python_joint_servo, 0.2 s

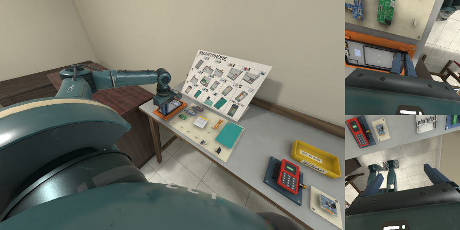R joints 113 77 -81 119 -69 114 -133, 330 -340 259, 0 0 -100, 0 -100 0, 110. L joints 76 75 -85 99 85 -82 -65, 426 415 28, 0 -1 -100, -100 0 0, 11. Torso joints 350. Base. Camera 91 56 460, 54 49 -68, 67 -74 0
right.servo_j([1.969, 1.340, -1.420, 2.078, -1.207, 1.987, -2.319])
right.gripper.move(0.110)
left.servo_j([1.319, 1.306, -1.477, 1.736, 1.487, -1.430, -1.135])
left.gripper.move(0.011)
torso.move(0.350)
base.move(0.000, 0.000, 0.000)

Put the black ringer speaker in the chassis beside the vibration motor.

left.gripper.move(0.014)
